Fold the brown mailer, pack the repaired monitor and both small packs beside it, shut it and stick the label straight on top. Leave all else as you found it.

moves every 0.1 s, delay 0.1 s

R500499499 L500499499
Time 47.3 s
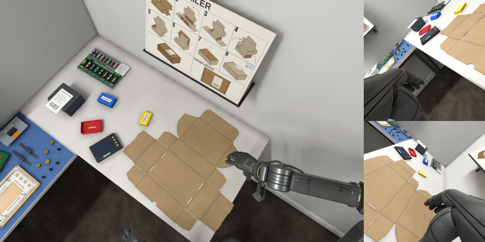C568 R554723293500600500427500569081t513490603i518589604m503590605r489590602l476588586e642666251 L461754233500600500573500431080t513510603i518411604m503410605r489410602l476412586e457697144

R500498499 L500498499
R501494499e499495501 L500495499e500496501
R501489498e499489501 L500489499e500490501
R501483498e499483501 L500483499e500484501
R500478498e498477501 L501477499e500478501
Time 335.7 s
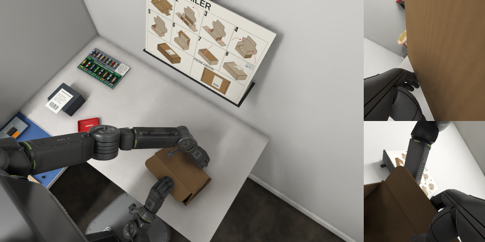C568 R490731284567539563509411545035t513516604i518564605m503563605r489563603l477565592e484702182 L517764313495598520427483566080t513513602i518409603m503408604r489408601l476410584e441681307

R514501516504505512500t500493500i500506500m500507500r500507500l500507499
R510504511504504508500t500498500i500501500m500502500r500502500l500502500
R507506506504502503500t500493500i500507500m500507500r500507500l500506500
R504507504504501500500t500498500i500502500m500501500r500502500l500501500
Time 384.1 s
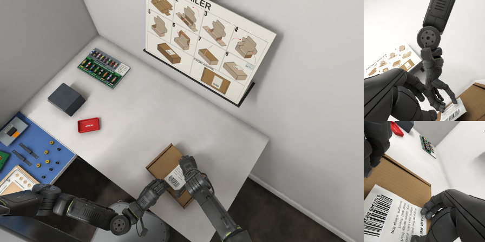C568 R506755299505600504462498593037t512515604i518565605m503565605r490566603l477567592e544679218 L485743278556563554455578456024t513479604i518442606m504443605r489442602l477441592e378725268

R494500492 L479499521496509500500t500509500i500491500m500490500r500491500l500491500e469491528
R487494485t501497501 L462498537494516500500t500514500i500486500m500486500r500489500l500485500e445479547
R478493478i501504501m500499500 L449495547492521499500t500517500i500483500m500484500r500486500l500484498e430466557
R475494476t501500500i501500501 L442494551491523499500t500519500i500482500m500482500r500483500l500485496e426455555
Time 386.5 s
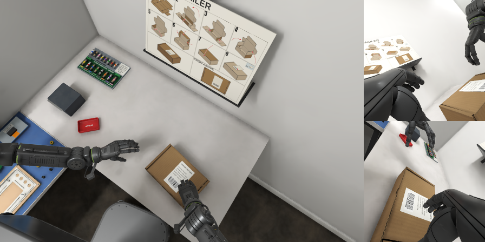C568 R510742266507600503461500592073t512497605i518583605m503582605r490582603l477582589e547659188 L450740311573568505436571471080t513511603i518411604m503410605r489410603l477412586e337693299

R533493459
R518496476
R507498490
hold
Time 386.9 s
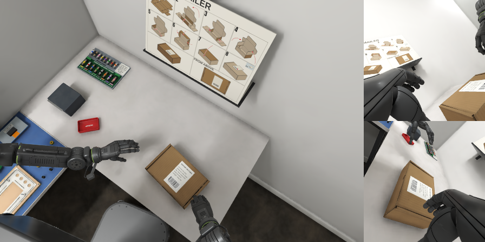C568 R518740256507600503461500592073t512497605i518582605m503582605r490582603l477582589e545649180 L450740311573568505436571471080t513511603i518411604m503410605r489410603l477412586e337693299

hold
R499500499
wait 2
L498499498
L498499497
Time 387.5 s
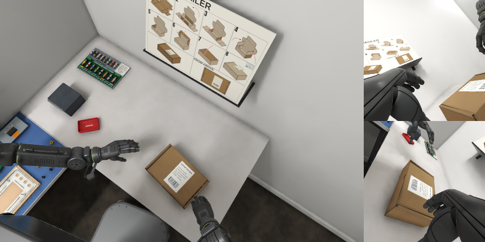C568 R518740256507600503462500592073t512497605i518582605m503582605r490582603l477582589e545649180 L450740311573568505436571471080t513511603i518411604m503410605r489410603l477412586e337693299

hold
hold
hold
L499499499
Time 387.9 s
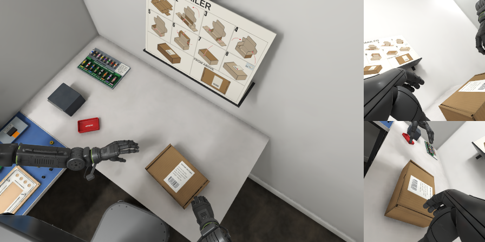C568 R518740256507600503461500592073t512497605i518582605m503582605r490582603l477582589e545649180 L449740311573568505436571471080t513511603i518411604m503410605r489410603l477412586e337693299

hold
hold
hold
hold
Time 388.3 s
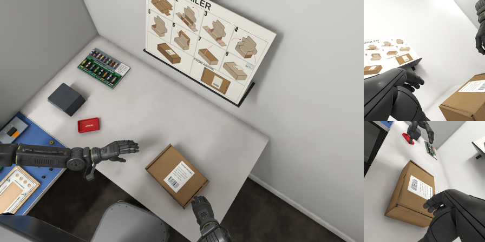C568 R518740256507600503461500592073t512497605i518582605m503582605r490582603l477582589e545649180 L449740311573568505436571471080t513511603i518411604m503410605r489410603l477412586e337693299

hold
hold
hold
hold
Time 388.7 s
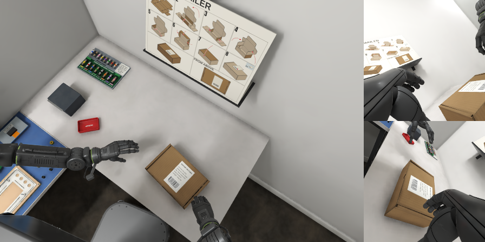C568 R518740256507600503461500592073t512497605i518582605m503582605r490582603l477582589e545649180 L449740311573568505436571471080t513511603i518411604m503410605r489410603l477412586e337693299

done
